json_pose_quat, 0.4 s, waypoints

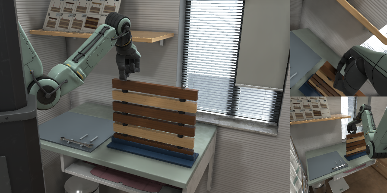R 336 -467 1042, 0 0 -100, 80 -60 0, 0, tips 20 41 129, 26 67 132, 8 53 85, -13 50 76. Base. Camera -745 -152 1342, 89 -33 -31, -34 -94 1
{"arm": {"position": [0.336, -0.467, 1.042], "rotation": [0.001, -0.896, -0.445, 0.000], "gripper": 0.000, "thumb": [0.020, 0.041, 0.129], "index": [0.026, 0.067, 0.132], "middle": [0.008, 0.053, 0.085], "ring": [-0.013, 0.050, 0.076]}, "base": [0.000, 0.000, 0.000]}

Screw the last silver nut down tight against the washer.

{"arm": {"position": [0.337, -0.467, 1.041], "gripper": 0.006, "thumb": [0.023, 0.036, 0.129], "index": [0.024, 0.071, 0.131], "middle": [0.008, 0.054, 0.085]}}
